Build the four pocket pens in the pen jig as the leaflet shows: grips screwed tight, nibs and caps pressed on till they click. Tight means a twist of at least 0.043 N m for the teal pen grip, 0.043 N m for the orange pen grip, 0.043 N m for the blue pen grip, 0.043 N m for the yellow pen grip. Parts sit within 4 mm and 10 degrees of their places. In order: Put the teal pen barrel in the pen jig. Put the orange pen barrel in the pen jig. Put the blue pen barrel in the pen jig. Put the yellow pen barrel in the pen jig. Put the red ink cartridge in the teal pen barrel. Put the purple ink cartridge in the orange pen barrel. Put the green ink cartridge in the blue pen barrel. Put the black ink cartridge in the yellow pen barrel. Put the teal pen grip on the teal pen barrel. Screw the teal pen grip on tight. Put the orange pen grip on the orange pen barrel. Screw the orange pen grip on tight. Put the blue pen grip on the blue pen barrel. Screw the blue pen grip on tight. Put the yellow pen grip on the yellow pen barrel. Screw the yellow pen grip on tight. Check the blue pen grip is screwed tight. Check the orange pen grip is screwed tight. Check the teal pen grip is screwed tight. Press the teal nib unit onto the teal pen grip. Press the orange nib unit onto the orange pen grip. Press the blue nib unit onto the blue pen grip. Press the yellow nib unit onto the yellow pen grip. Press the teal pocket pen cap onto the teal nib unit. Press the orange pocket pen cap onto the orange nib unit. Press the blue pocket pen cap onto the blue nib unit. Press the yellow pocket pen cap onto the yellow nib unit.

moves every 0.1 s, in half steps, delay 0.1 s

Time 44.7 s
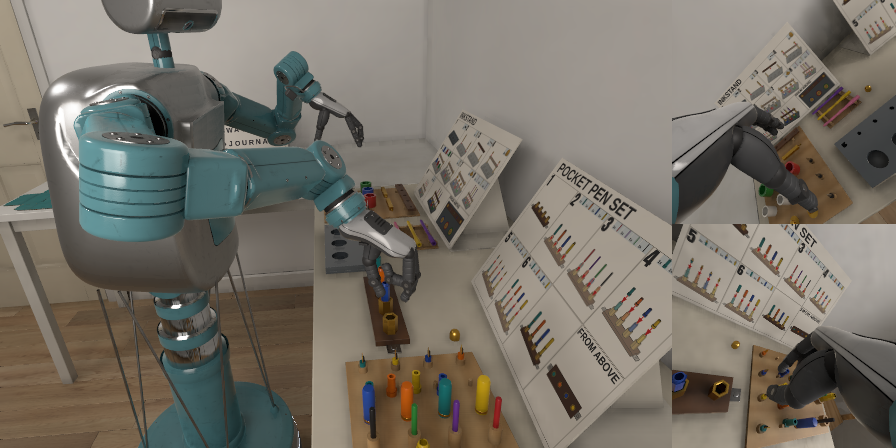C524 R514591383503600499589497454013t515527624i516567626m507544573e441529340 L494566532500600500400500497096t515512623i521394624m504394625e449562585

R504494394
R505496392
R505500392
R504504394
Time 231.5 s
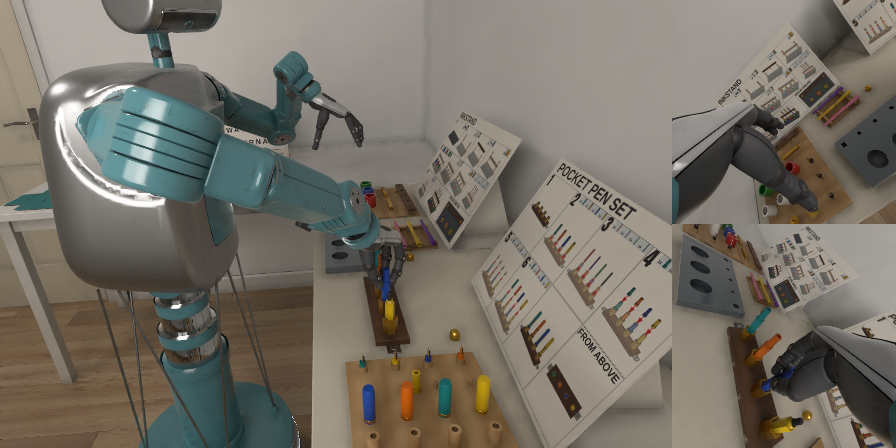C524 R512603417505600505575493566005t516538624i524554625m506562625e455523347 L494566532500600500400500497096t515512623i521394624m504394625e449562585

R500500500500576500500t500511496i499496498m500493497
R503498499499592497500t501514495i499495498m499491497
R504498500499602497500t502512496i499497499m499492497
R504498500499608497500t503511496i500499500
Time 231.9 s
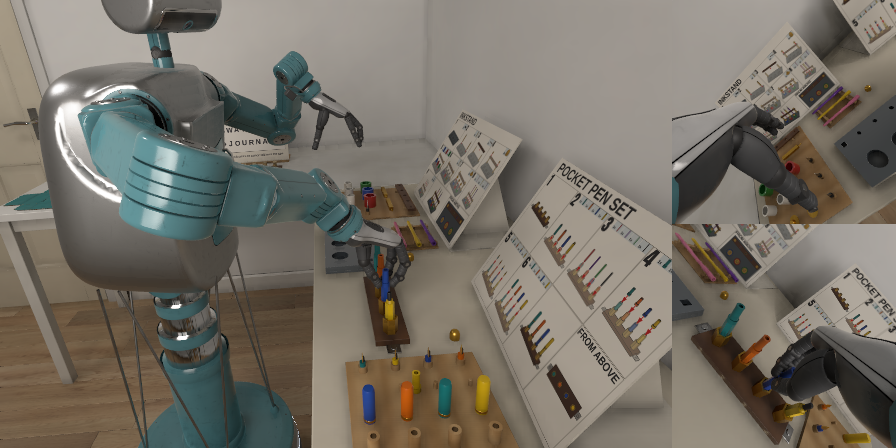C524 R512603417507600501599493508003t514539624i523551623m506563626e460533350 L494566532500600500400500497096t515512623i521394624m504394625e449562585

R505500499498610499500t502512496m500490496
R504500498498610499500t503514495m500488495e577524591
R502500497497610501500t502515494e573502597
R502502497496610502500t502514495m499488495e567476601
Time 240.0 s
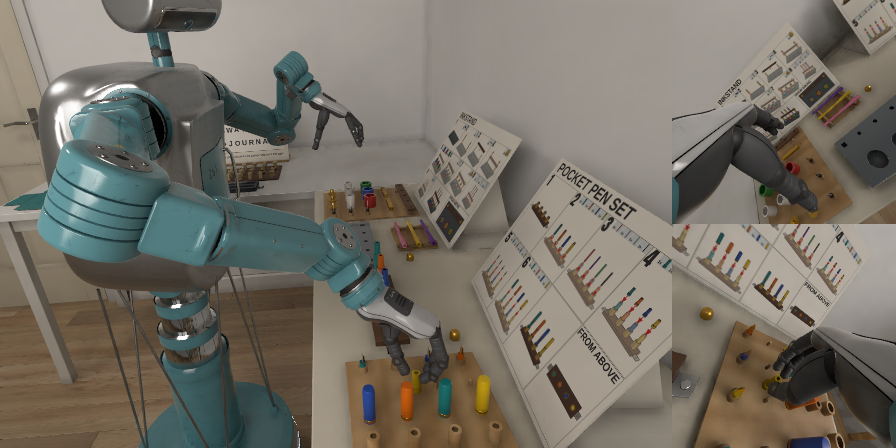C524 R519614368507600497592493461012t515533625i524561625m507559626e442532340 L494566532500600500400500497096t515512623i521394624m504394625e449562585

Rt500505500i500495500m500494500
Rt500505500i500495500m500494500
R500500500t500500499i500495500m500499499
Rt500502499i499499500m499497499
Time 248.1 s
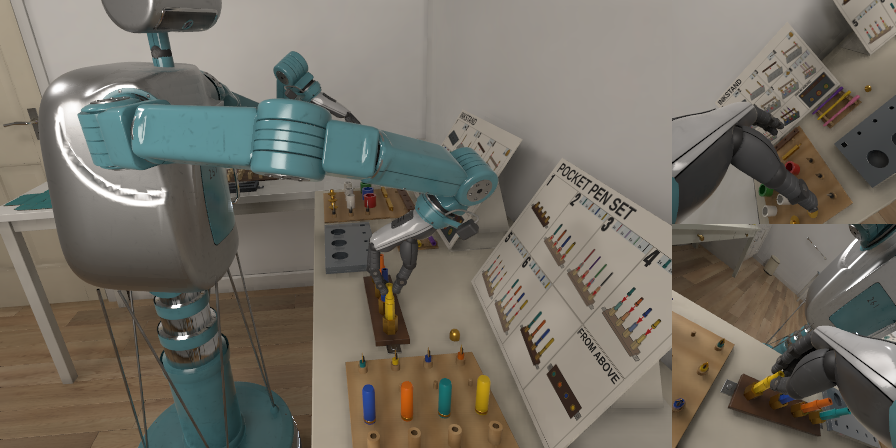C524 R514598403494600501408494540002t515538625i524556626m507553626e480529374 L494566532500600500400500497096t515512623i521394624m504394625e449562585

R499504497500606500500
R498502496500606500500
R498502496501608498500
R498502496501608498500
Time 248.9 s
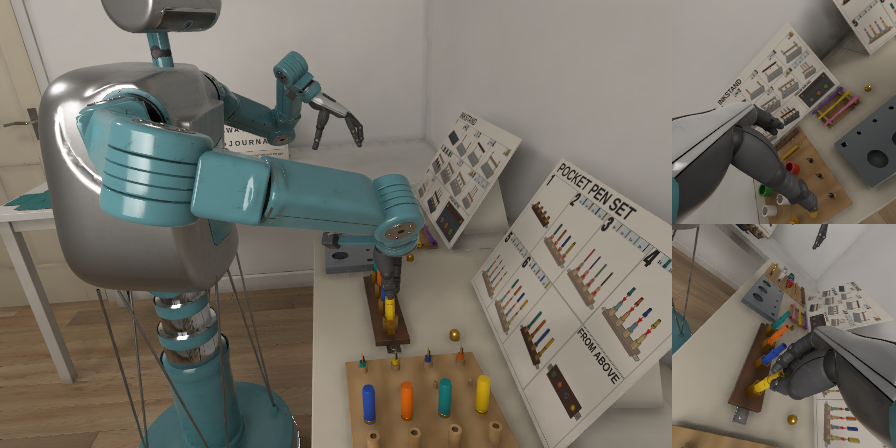C524 R514598402500600505539496592004t515537625i524558626m507553626e450525344 L494566532500600500400500497096t515512623i521394624m504394625e449562585

R496502502503564499500t500498500i499502500m500503500
R498500503501536498500t500497500i499502500m500503500
R499498502501506498500t501493500i500507500m500510500e491504495
R500500500500474500500m500510499e503518502
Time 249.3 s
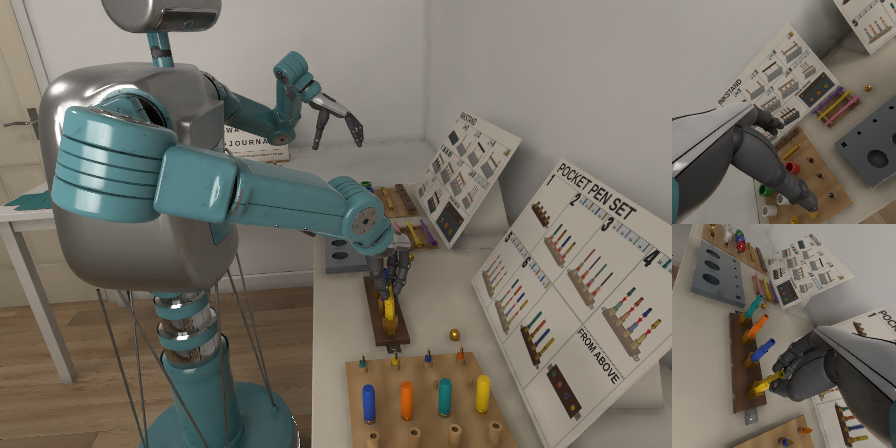C524 R514598402503600505563494577012t515533625i523561626m507558626e445524341 L494566532500600500400500497096t515512623i521394624m504394625e449562585

R501502498500448500500t500496500i500503500m500506500 Le497498501
R501500498500426500500i500499500m500501500
R502500501500412500500
R505498503503404499500
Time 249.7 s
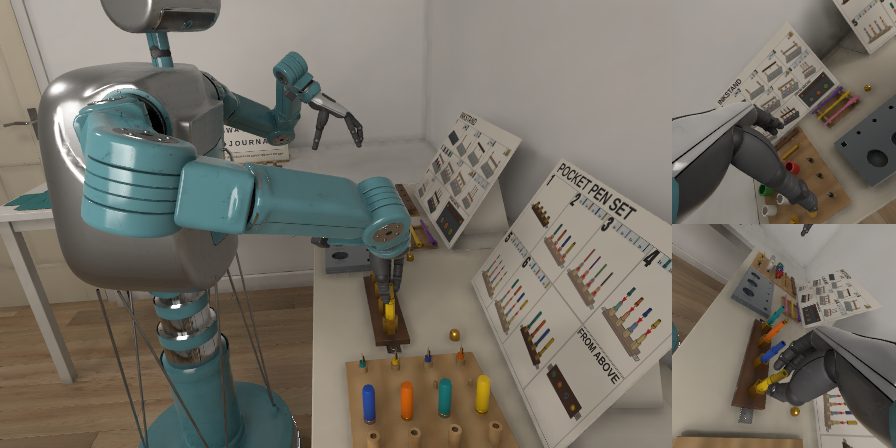C524 R514599402500600505518495598020t515529625i524564626m507564626e453529345 L494566532500600500400500497096t515512623i521394624m504394625e449562585

R503500502503398499500e586510563
R502500501500394500500
R503498502500392500500
R503500502500392500500
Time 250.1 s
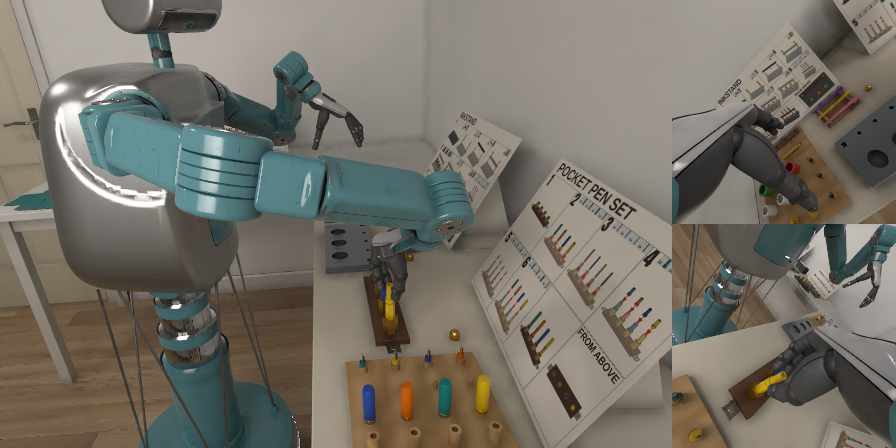C524 R514598402495600506443492582020t515529625i524564626m507564626e470531360 L494566532500600500400500497096t515512623i521394624m504394625e449562585

R502500501498394499500
R502500501497394498500
R502500501496392500500e539490576
R502500501497392501500
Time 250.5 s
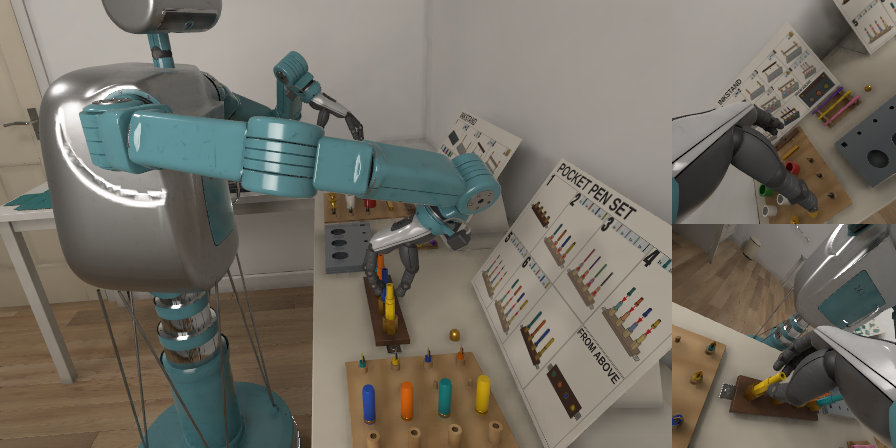C524 R514598403493600502402492517020t515529625i524564626m507564626e481531377 L494566532500600500400500497096t515512623i521394624m504394625e449562585

R502500501498392499500
R502500501497392498500e512462532
R502498501498394499500
R500498500500394500500
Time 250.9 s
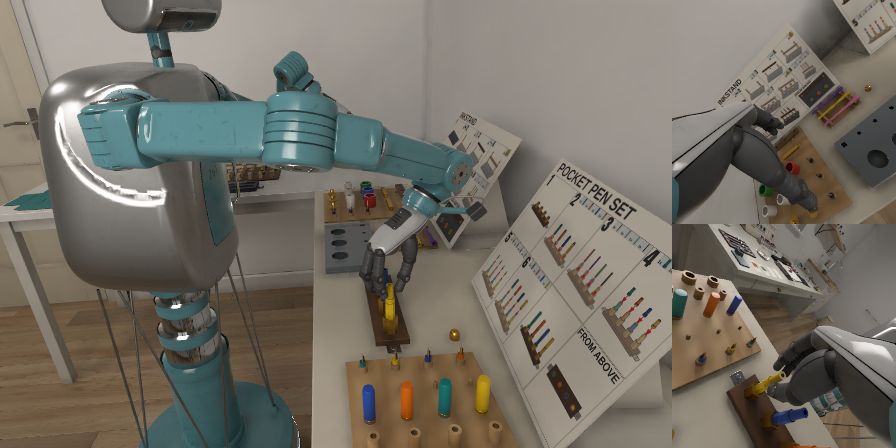C524 R514598403494600496420493441020t515529625i524564626m507564626e484525384 L494566532500600500400500497096t515512623i521394624m504394625e449562585

R500500500500394500500e493462492
R499500502500394500500
R496500502500394500500
R497500501500396500500
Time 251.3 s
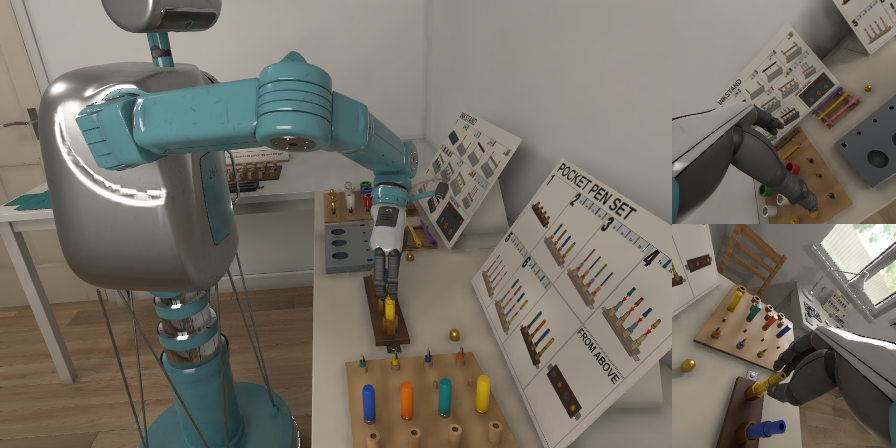C524 R514598403499600493487493401020t515529625i524564626m507564626e482518381 L494566532500600500400500497096t515512623i521394624m504394625e449562585

R498500499500396500500
R496500500502396501500e463494432
R496500500503394499500e445522406
R498500499503394499500e430538397
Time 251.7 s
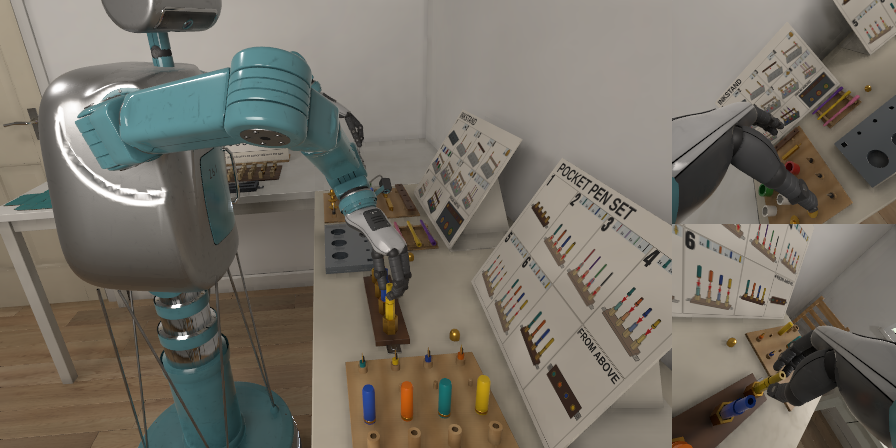C524 R514598403504600494562493422020t515529625i524564626m507564626e474517366 L494566532500600500400500497096t515512623i521394624m504394625e449562585

R498500499501396498500e413538395
R498500499501396498500e398536400
R499500497503394499500t500503500i500498500m500498500e389540413
R501500494503400499500t500507500i500494500m500494500
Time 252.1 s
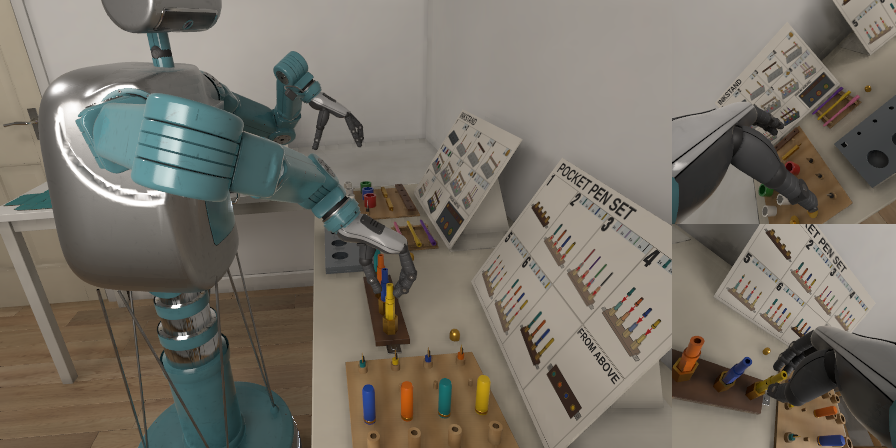C524 R513598404506600499599494489019t515530625i524563626m507564626e454525346 L494566532500600500400500497096t515512623i521394624m504394625e449562585

R502500492501412498500i500494500
R502500497503420499500t500507500i500493500m500494500
R502500497502430501500t500506499i500493499m500494499
R503500495503442499500t500501499i500493499m500499499
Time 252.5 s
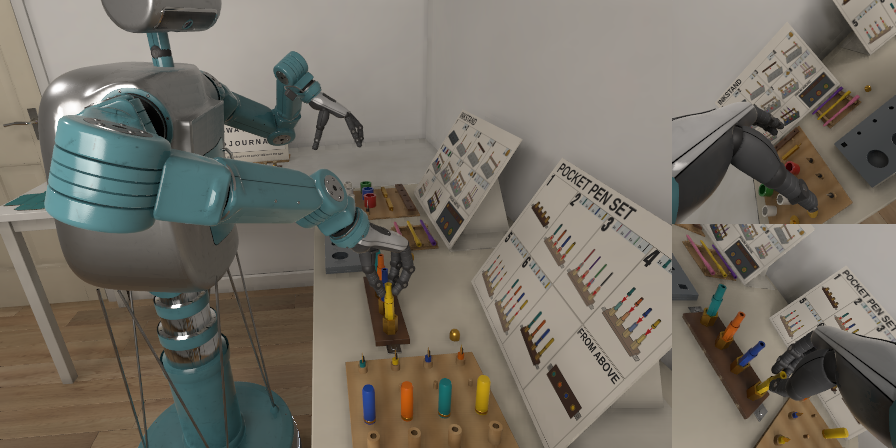C524 R513598403506600503587494549005t515536625i524556626m507557626e443524341 L494566532500600500400500497096t515512623i521394624m504394625e449562585

R504500498501464498500t500505498i500498499m500498499
Rt501510497i499498499m499496498
R500500500500498500500t501512496i499498498
Rt501509497
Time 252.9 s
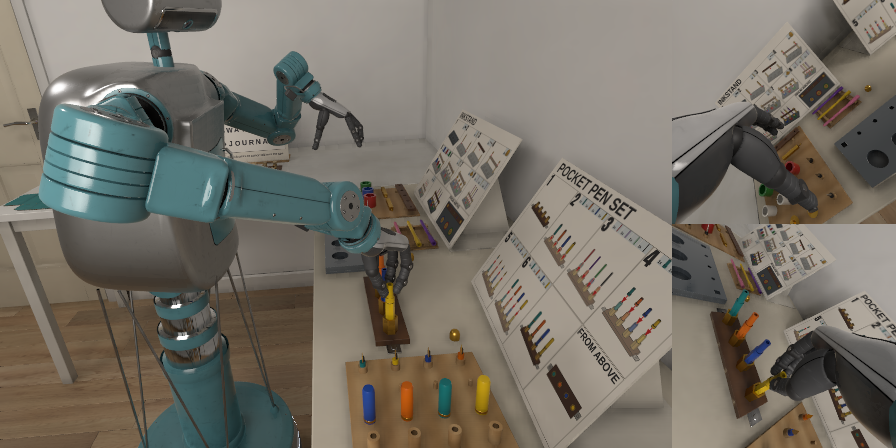C524 R513598403506600505578492562003t515538624i524555625m506557626e444523341 L494566532500600500400500497096t515512623i521394624m504394625e449562585

Rt500508498
Rt500507498i499496499m500495498
R500500500499518502500
R499502502499542502500
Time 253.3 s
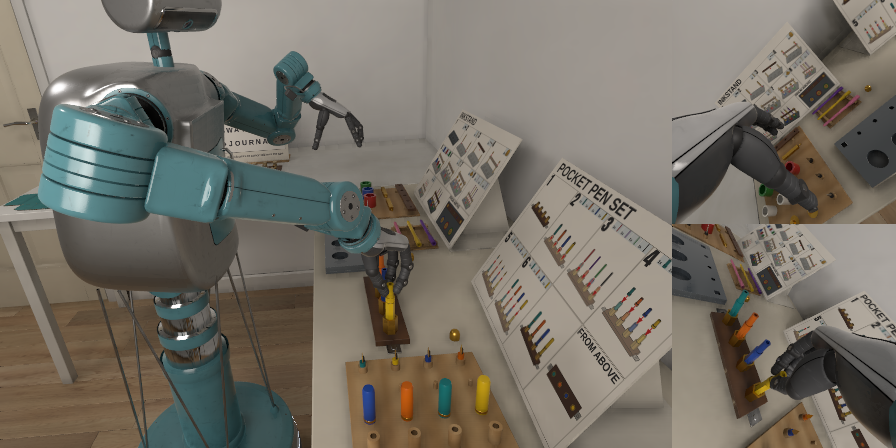C524 R513598403505600504581493558002t516539624i524555625m506557626e443523341 L494566532500600500400500497096t515512623i521394624m504394625e449562585

R499502502500562500500
R500500500498576499500t500508497
R502500501498584499500t500510497i499496498m500494497
R502500504501592498500i498495498
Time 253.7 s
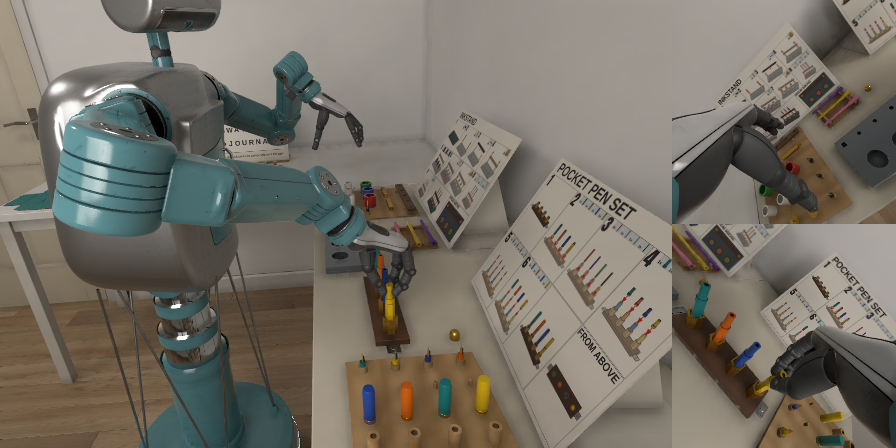C524 R513599403507600500599493508002t515539624i524554625m506557626e448527343 L494566532500600500400500497096t515512623i521394624m504394625e449562585

R502500504501602498500
R503500502498606499500e599504573
R502500501497606501500
R502500501497608501500
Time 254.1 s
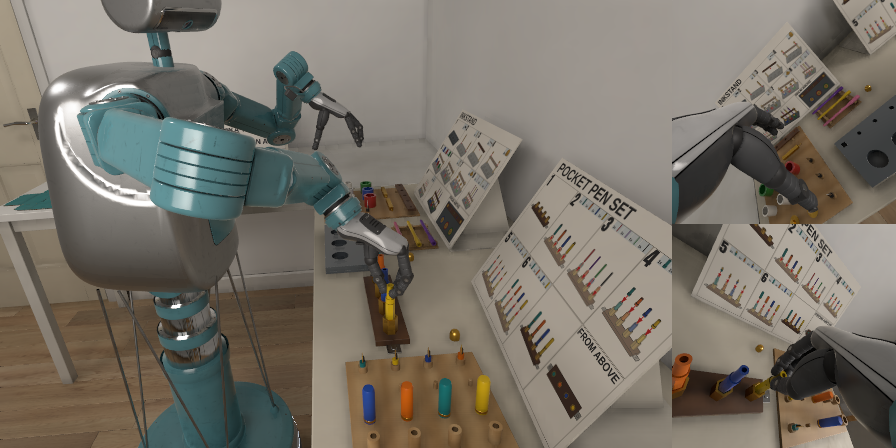C524 R514598403506600496577493437002t515538624i523554625m506557625e467529356 L494566532500600500400500497096t515512623i521394624m504394625e449562585

R501502503498608503500e572498588
R501502503498606503500e564470592
R502500501496606502500e551454587
R503500499499608502500e538462578
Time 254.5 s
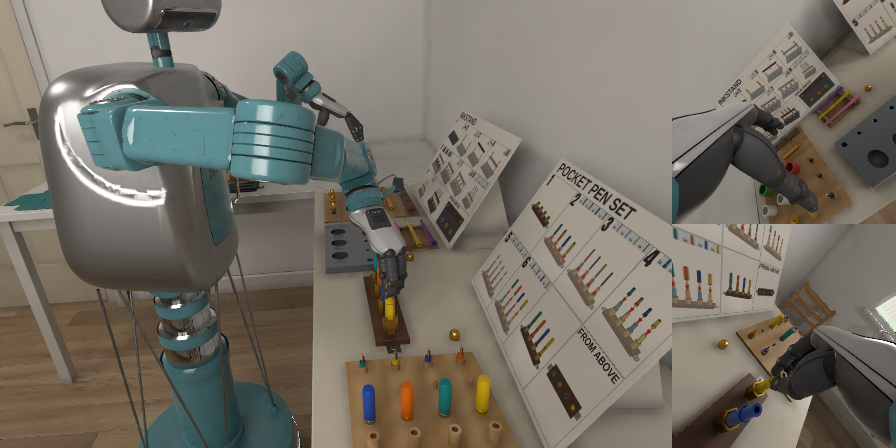C524 R514599403500600492509492401002t515538624i523554625m506557625e480525374 L494566532500600500400500497096t515512623i521394624m504394625e449562585

R503500499500608500500e526486559
R501500498500606500500
R501500498499606502500e511512529
R501500498499606502500
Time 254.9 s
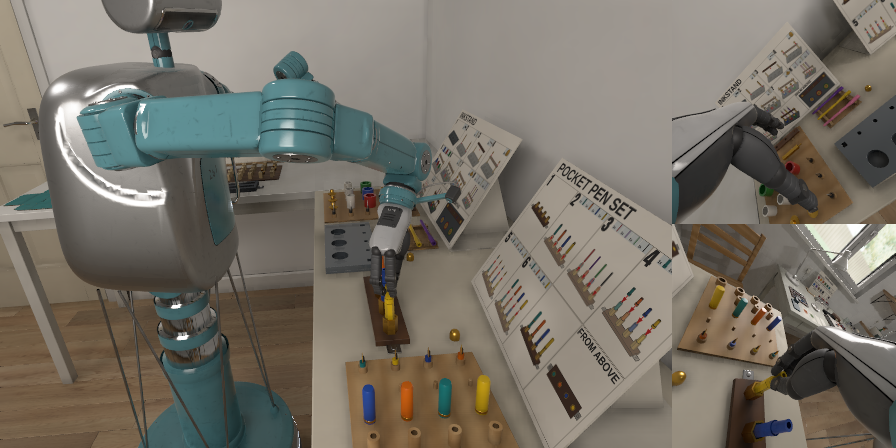C524 R514599403494600494434492425002t515538624i523554625m506557625e484524384 L494566532500600500400500497096t515512623i521394624m504394625e449562585

R503500499498606499500
R500502496498604499500
R500502496500604500500
R499500497500606500500
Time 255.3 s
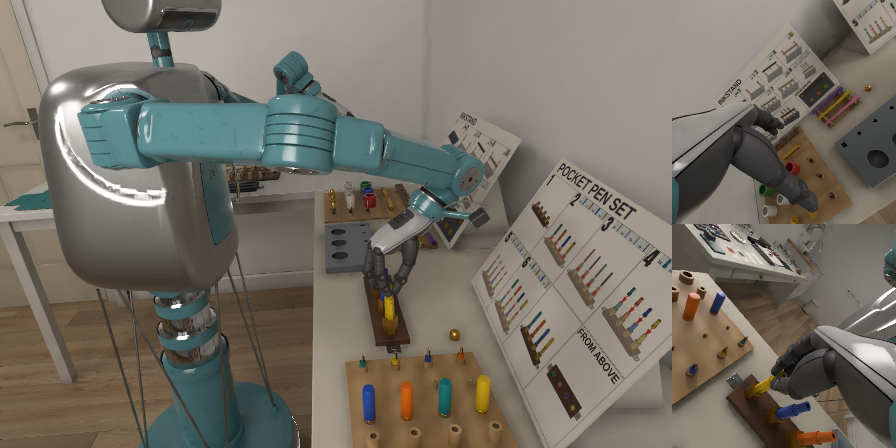C524 R514599403492600499400492495002t515538624i523554625m506557625e483530382 L494566532500600500400500497096t515512623i521394624m504394625e449562585

R499500497500606500500e472502440
R498502496500604500500
R498500496500604500500
R497500498500606500500
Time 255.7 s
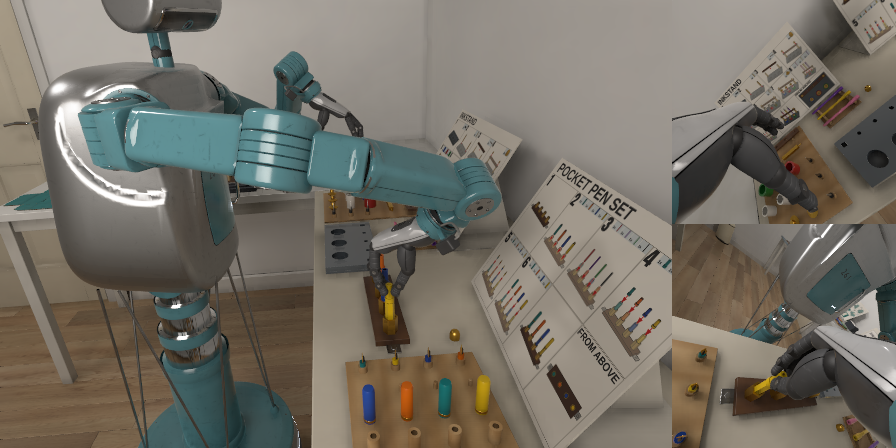C524 R514599402494600505427492568002t515538624i523554625m506557625e475530366 L494566532500600500400500497096t515512623i521394624m504394625e449562585

R497502498500606500500
R496500500501606498500
R497500501499604497500t500508497i500497499m500495498
R497502501498600499500t500503499i500499499m500498499
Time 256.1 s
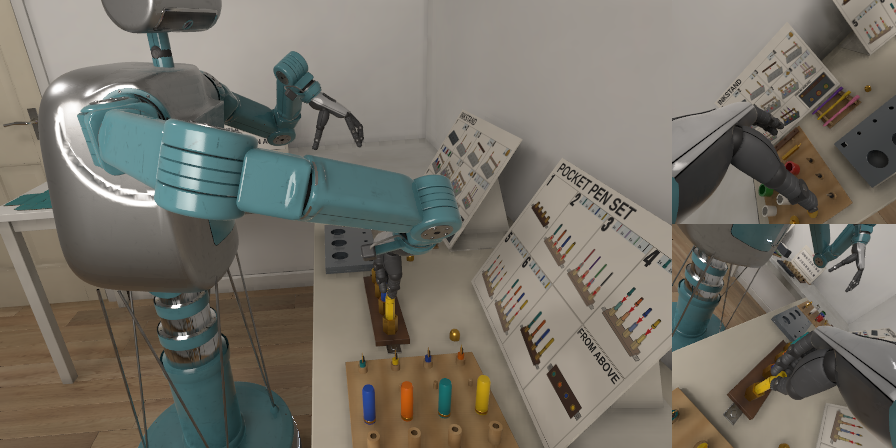C524 R514599402499600507497493600002t515538624i524554625m506557625e458528349 L494566532500600500400500497096t515512623i521394624m504394625e449562585

R497502501498594499500t500499500i500501500m500501500
R496502502501582498500t500499500i499502500m500501500
R496500502502568497500t500498500i499502500m500502500e456490477
R498500503503546499500t500498500i500503500m500502500
